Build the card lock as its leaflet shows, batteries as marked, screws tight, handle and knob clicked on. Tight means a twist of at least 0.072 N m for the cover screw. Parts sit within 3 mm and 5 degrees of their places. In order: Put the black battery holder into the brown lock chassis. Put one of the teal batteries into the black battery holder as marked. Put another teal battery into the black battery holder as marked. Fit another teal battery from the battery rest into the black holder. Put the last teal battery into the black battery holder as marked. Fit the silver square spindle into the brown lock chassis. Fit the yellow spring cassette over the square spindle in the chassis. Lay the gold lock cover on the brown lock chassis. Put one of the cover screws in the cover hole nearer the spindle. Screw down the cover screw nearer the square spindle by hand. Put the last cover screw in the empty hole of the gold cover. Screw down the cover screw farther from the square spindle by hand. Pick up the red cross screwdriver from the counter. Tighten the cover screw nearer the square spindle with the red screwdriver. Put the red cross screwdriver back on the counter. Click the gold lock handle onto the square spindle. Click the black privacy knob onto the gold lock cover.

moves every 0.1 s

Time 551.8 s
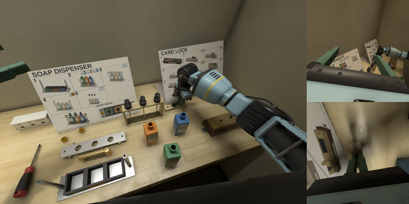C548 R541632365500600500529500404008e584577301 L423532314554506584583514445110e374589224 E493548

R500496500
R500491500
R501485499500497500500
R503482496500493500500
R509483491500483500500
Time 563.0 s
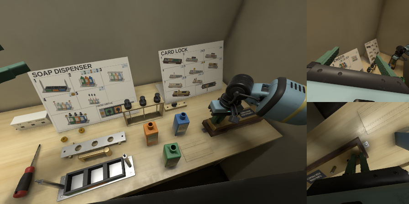C548 R576621327500600500400500498013e632562275 L423532314554506584583514445110e374589224 E493548

R500500500500447500500e501494501
R500500500500454500497
R500500500500492500500
R500500500500533500497
R500500500500550500500
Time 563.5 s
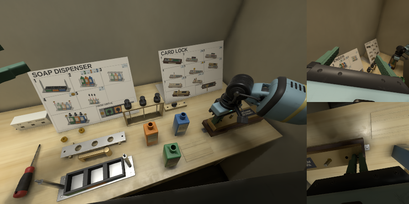C548 R576621327500600500403500474008e632561275 L423532314554506584583514445110e374589224 E493548

R500500500500552500500
R500500500500553500500
R500500500500553500500
R500500500500553500500
R500500500500552499500e500499501
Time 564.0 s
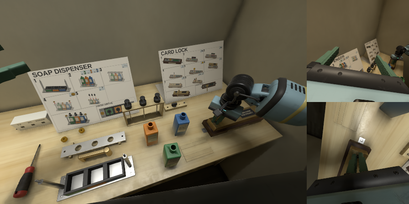C548 R576621327500600500427500568008e632563275 L423532314554506584583514445110e374589224 E493548

R500500500500553499500
R500500500500553500500
R500500500500553500500
R500500499500553500500
R500500499500553500500
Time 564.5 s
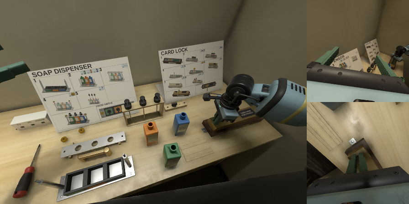C548 R576621327500600500518500598008e632563274 L423532314554506584583514445110e374589224 E493548

R500500499500553500500
R500500499500553499500
R500500499499553499500
R500500499499553500500e500500500
R500500499500553500500
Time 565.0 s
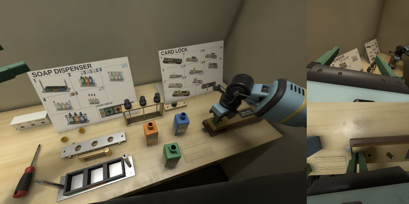C548 R576621327500600500593500536008e632565274 L423532314554506584583514445110e374589224 E493548

R500500499500552500500
R500500499500553500500
R500500499500553500500
R500500499500553500500
R500500499499553500500
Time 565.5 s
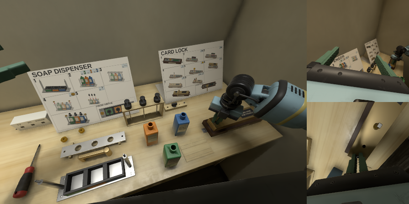C548 R576621327500600500580500440008e632567273 L423532314554506584583514445110e374589224 E493548

R500500499499552500500e500500500
R500500499500553500500
R500500499500553500500
R500500499499553500500
R499500499499549500500
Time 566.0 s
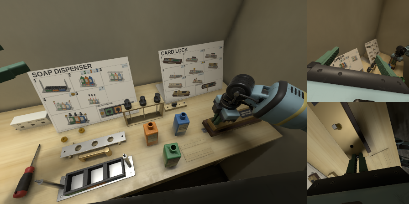C548 R576621327499600500502500400008e631569273 L423532314554506584583514445110e374589224 E493548

R499500499500530500500
R500500499500510500500
hold
hold
R499500499500477500505
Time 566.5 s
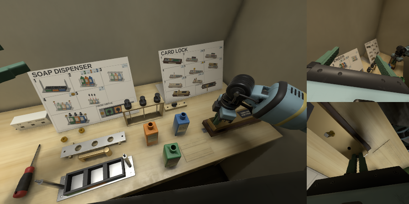C548 R576621327500600500479500402008e631570273 L423532314554506584583514445110e374589224 E493548

R499500499500454500500
R500500499499447500500
R501500500499447500500
R500500501500447500500
R500500501500447500500
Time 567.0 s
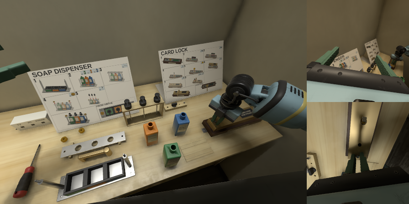C548 R576621327500600500571500430013e631568273 L423532314554506584583514445110e374589224 E493548

R500500500500447500500e502493501
R500500500500447501500
R500500500500447501500
R500500500500448500500
R500500500500447500500
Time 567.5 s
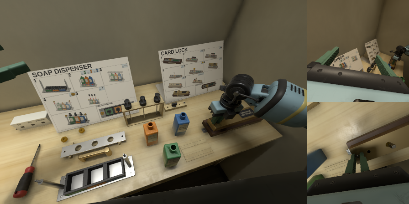C548 R576621327500600500597500523013e632566274 L423532314554506584583514445110e374589224 E493548

R500500500500447500500
R500500500500447500500
R500500500500448501500
R500500500500448501500
R500500500500447500500e501494501
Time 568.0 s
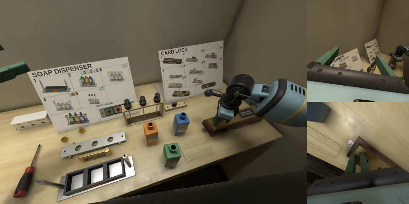C548 R576621327500600500532500595013e632565274 L423532314554506584583514445110e374589224 E493548

R500500500500447500500
R500500500500447500500
R500500500500447500500
R500500500500448500500
R500500500500447500500
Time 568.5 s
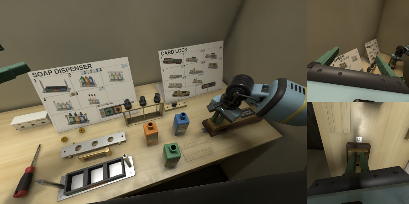C548 R576622327500600500437500578013e632563275 L423532314554506584583514445110e374589224 E493548

R500500500500447500500
R500500500499447500500
R500500500499448500500
R500500500500448500500e501494502
R500500500500447500500
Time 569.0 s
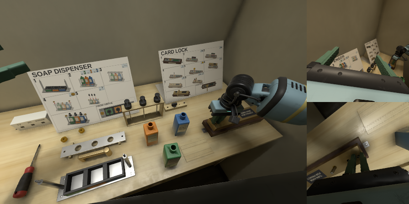C548 R576621327500600500401500487013e633560275 L423532314554506584583514445110e374588224 E493548

R500500500500447500500
R500500500500455500497
R500500500500492500497
R500500500500532500497
R500500500500550500500
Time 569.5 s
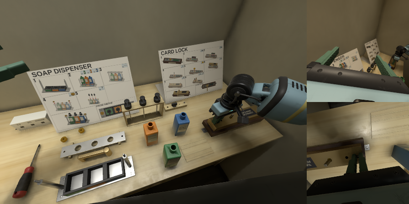C548 R576621327500600500403500474008e633560275 L423532314554506584583514445110e373588224 E493548

R500500500500553500500
R500500500500554500500
R500500500500554500500e500500500
R500500500500554500500
R500500500500553500500
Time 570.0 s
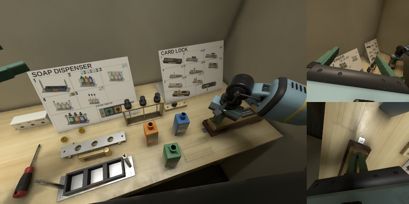C548 R576621327500600500428500569008e632561275 L423532314554506584583514445110e374588224 E493548

R500500500500553500500
R501500500500553500500
R501500500500553500500
R501500500500553500500
R501500499500553499500e500500500
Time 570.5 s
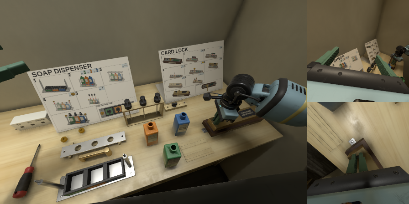C548 R576621327499600500510500599008e632564274 L423532314554506584583514445110e374588224 E493548

R501500499500553499500
R501500499500553500500
R500500499500553500500
R500500499500553499500
R500500499499553499500
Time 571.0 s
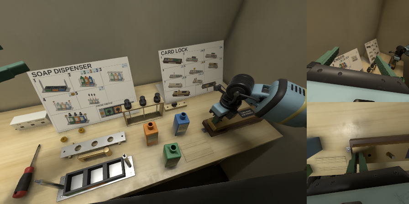C548 R576621327500600500594500534008e632565274 L423532314554506584583514445110e374588224 E493548

R500500499499554500500
R500500499500553500500e500500499
R500500499500553500500
R500500499500553500500
R500500499500553500500
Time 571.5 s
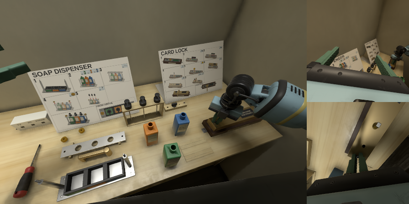C548 R576622327500600500584500446008e632567274 L423532314554506584583514445110e374589224 E493548

R500500499499553500500
R499500499499552500500
R499500499500553499500
R499500499500553500500e500502500
R499500499500550500500
